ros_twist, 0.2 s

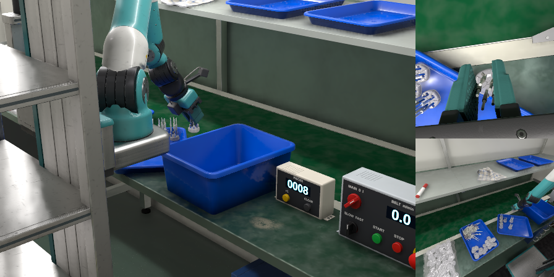R 615 110 117, 56 -2 -83, 2 -100 4, 19. Camera -504 -1257 726, 61 71 -36, 76 -66 -2

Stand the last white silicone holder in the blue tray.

twist: {linear: {x: -0.229, y: -0.021, z: -0.028}, angular: {x: 0.09, y: -0.08, z: -0.06}}
gripper: {position: 0.018}
